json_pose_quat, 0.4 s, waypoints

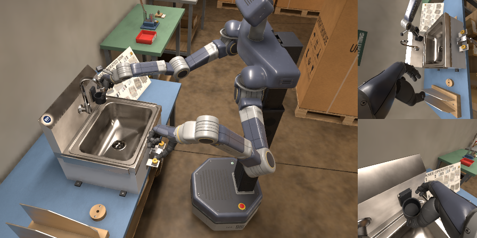R 761 -46 1064, 49 17 -86, 31 -95 -1, 74, tips 15 0 125, 24 89 126, 6 89 126, -10 40 60, -21 39 55. L 458 476 1213, 54 20 -82, -47 88 -10, 37, tips 15 -21 124, 24 -73 125, 6 -73 125, -10 -41 66, -22 -39 60. Base. Camera 410 1069 1927, -4 -72 -69, -100 3 2
{"right": {"position": [0.761, -0.046, 1.064], "rotation": [0.046, -0.952, -0.150, -0.262], "gripper": 0.074, "thumb": [0.015, 0.000, 0.125], "index": [0.024, 0.089, 0.126], "middle": [0.006, 0.089, 0.126], "ring": [-0.010, 0.040, 0.060], "little": [-0.021, 0.039, 0.055]}, "left": {"position": [0.458, 0.476, 1.213], "rotation": [0.301, -0.248, 0.920, 0.027], "gripper": 0.037, "thumb": [0.015, -0.021, 0.124], "index": [0.024, -0.073, 0.125], "middle": [0.006, -0.073, 0.125], "ring": [-0.010, -0.041, 0.066], "little": [-0.022, -0.039, 0.060]}, "base": [0.000, 0.000, 0.000]}

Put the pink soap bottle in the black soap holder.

{"right": {"position": [0.744, -0.052, 1.105], "gripper": 0.071, "thumb": [0.015, 0.004, 0.125], "ring": [-0.010, 0.041, 0.063], "little": [-0.021, 0.040, 0.059]}, "left": {"position": [0.457, 0.476, 1.213], "rotation": [0.298, -0.243, 0.923, 0.027], "thumb": [0.015, -0.020, 0.124], "index": [0.025, -0.073, 0.125], "little": [-0.021, -0.039, 0.060]}}
